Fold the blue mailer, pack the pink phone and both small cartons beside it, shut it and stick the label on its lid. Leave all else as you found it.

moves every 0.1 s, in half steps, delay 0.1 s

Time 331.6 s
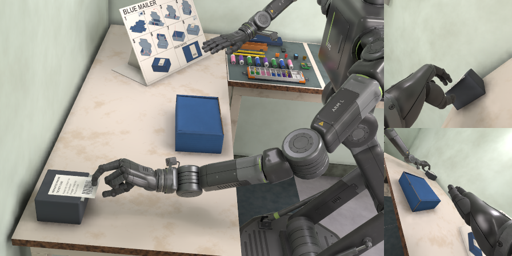C533 R547679642463587467435451442030t555604574i527643597m504654602r482645598l460624584e632616719 L462695482418553479554584498031t515476624i524430626m506430625r490460566l479461560e584656478

L482502502
hold
hold
hold
hold
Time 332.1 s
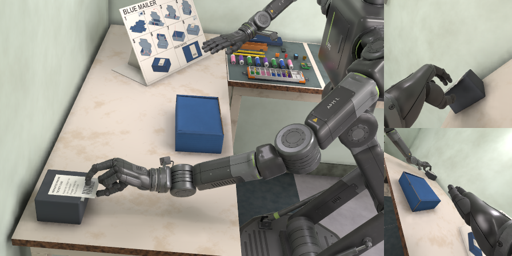C533 R547679642463587467435451442030t555604574i527643597m504654602r482645598l460624584e632616719 L458695483418553479554584498031t515476624i524430626m506430625r490460566l479461560e580655482

hold
L502502498
hold
L500502498
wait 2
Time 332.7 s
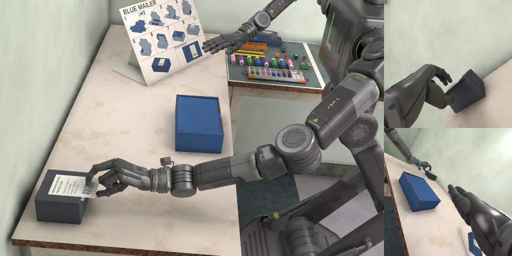C533 R547679642463587467435451442030t555604574i527643597m504654602r482645598l460624584e632616719 L459695482418553479554584498031t515476624i524430626m506430625r490460566l479461560e580655482

Lt500498500i500504499m500503500
Lt500496500i500506499m500505500
Li500506500
Lt500497500m500505500
Lt500497500i500504500m500505500
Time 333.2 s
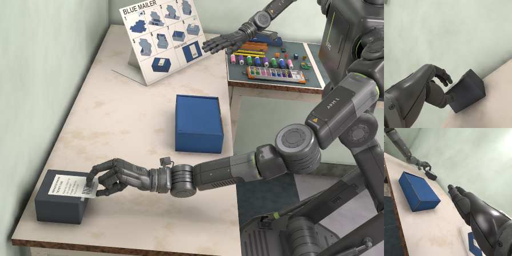C533 R547679642463587467435451442030t555604574i527643597m504654602r482645598l460624584e632616719 L458695482418553479554584498023t515473624i524435625m506434625r490460566l479461560e580655482

Lt500497500i500505500m500505500
Lt500497500i500505500m500505500
Lt500497500i499505500m500505500
Lt500496500i499505500m500505500
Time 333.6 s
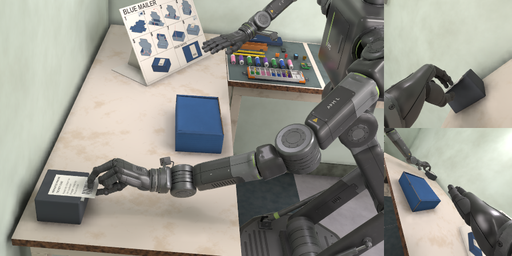C533 R547679642463587467435451442030t555604574i527643597m504654602r482645598l460624584e632616719 L458695482418553479554584498015t515470624i524440625m506440625r490460566l479461560e580655482

Li500501500m500505500
Lt499496500m500505500
Lt499496500m500501500
Lt500496500m500500499
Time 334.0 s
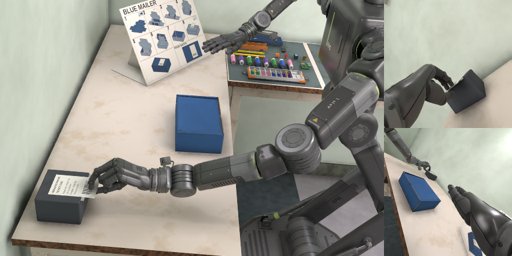C533 R547679642463587467435451442030t555604574i527643597m504654602r482645598l460624584e632616719 L458695482418553479554584498007t515466624i524442626m506445626r490460566l479461560e580655482

Lt500496500
Lt500496500
Lt500496500
Lt500498499i499503499m500502499
Lt501494497i499506498m500505498r500499498l500499498
Lt501489496i498508498m499507497r500500497l501500497
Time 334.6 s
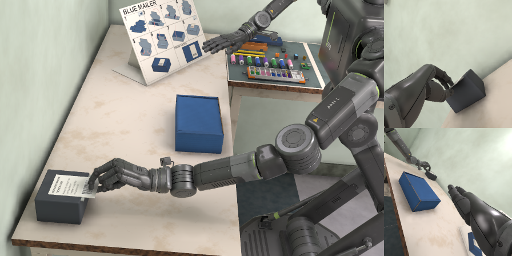C533 R547679642463587467435451442030t555604574i527643597m504654602r482645598l460624584e632616719 L459695482418553479554584498004t515461625i524442626m506444625r490460566l479461560e580655482

Lt501489496i499507498l501499497
Lm499507497r500500497l501499497
Li499507497r500500497
Ll500500498
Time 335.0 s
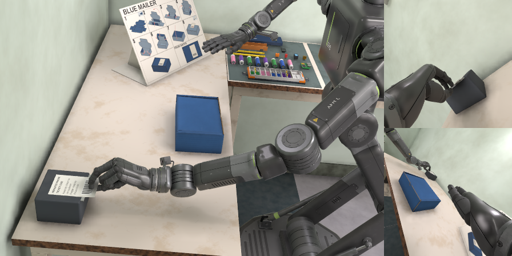C533 R547679642463587467435451442030t555604574i527643597m504654602r482645598l460624584e632616719 L458694482417552479554584498000t515459623i524443626m506444625r491460563l479460557e580655482

Lr500500497l500500498
Lt501492497l500500498
hold
Lr499499498l500499498
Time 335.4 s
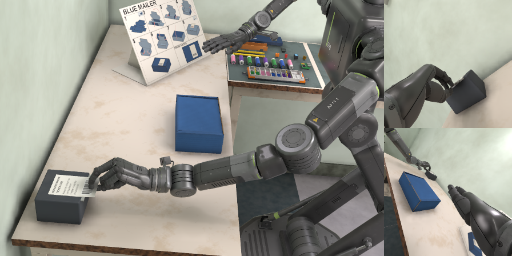C533 R547679642463587467435451442030t555604574i527643597m504654602r482645598l460624584e632616719 L458694482417552479554584498000t515458623i524443625m506444625r491460559l479460554e580655482

hold
hold
Lr500499498l500499499
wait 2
L502496498r500498499l500500499
L502486498
L504474498
